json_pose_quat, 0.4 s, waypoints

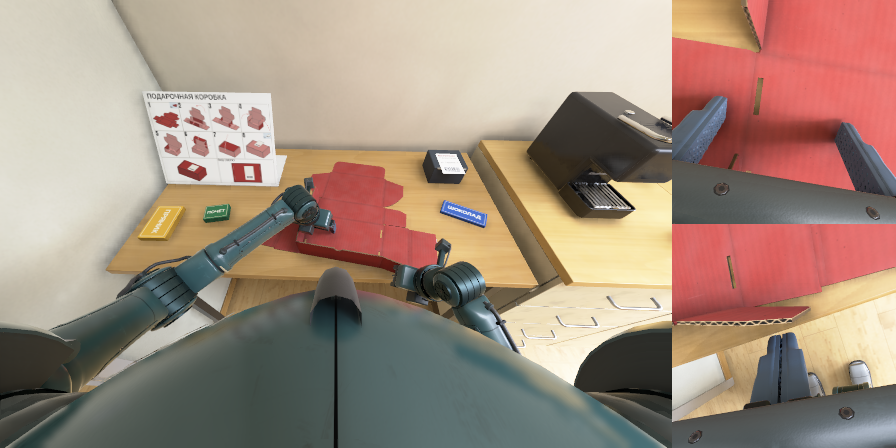R 341 -161 828, 41 21 -89, -15 -94 -30, 0. L 529 59 818, 39 -11 -92, -27 -96 0, 96. Base. Head 0 52. Camera 102 0 1371, 62 0 -79, 0 -100 0
{"right": {"position": [0.341, -0.161, 0.828], "rotation": [0.132, -0.966, 0.104, -0.199], "gripper": 0.000}, "left": {"position": [0.529, 0.059, 0.818], "rotation": [0.029, 0.969, -0.135, 0.204], "gripper": 0.096}, "base": [0.000, 0.000, 0.000], "head": [0.000, 0.907]}

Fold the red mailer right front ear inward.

{"right": {"position": [0.344, -0.161, 0.822], "rotation": [0.132, -0.966, 0.105, -0.198], "gripper": 0.005}, "left": {"position": [0.529, 0.059, 0.805], "rotation": [0.032, 0.969, -0.134, 0.203]}, "head": [0.001, 0.907]}
